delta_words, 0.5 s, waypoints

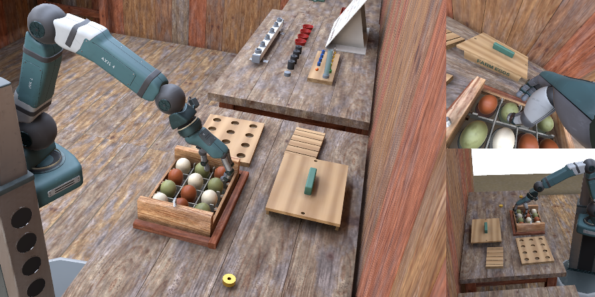R 25 768 1091, 10 98 16, 85 0 -53, 41, tips 15 19 125, 21 75 125, 4 75 125. Base. Camera 858, 3 54 84, 100 -6 0

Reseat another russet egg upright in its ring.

R left 112 up 8 away 33 tipaway 1 cw 5 tipright 9 open 1t500500500i500500500m500500500 B500500500
